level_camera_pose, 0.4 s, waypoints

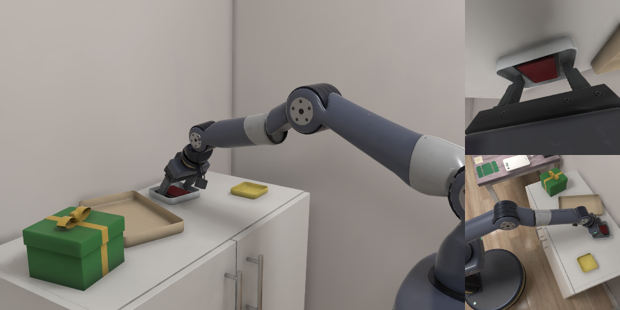R -158 469 1349, -42 78 45, -74 -1 -68, 75. Camera 494, 0 26 96, 100 -1 0
R461617587458578545426499432075

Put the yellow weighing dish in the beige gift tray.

R462609587
